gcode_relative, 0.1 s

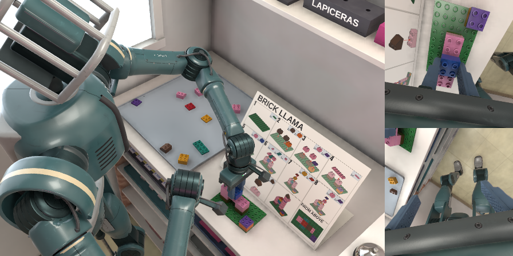R 298 -77 214, -7 26 -96, -5 -96 -26, 110. L 448 102 77, 0 0 -100, -71 -70 0, 30. Base. Camera 347 -661 1120, -3 70 -71, 100 3 -1

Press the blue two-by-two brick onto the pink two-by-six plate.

T2 G91 G1 X0.0 Y0.0 Z-3.1 A0.0 B0.0 C0.0 S0.2
